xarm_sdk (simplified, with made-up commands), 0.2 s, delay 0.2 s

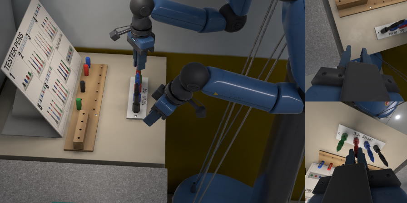R 405 -109 986, 1 1 -100, -54 84 0, 12. L 353 164 1005, 45 -22 -87, -43 -90 0, 30. Base. Camera 358 1171 1943, 0 -75 -66, -100 -4 5
right.set_servo_cartesian([404.9, -109.3, 985.5, 180.0, 0.5, -147.2])
right.set_gripper_position(104)
left.set_servo_cartesian([353.4, 164.0, 1004.5, 179.9, -30.1, -25.2])
left.set_gripper_position(267)
base.move(0.0, 0.0, 0.0)

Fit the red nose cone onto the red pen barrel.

right.set_servo_cartesian([404.9, -109.2, 984.3, 180.0, 0.4, -143.8])
right.set_gripper_position(240)
left.set_servo_cartesian([353.7, 164.0, 1004.4, 179.9, -30.1, -25.2])
base.move(-0.1, -0.1, 0.0)
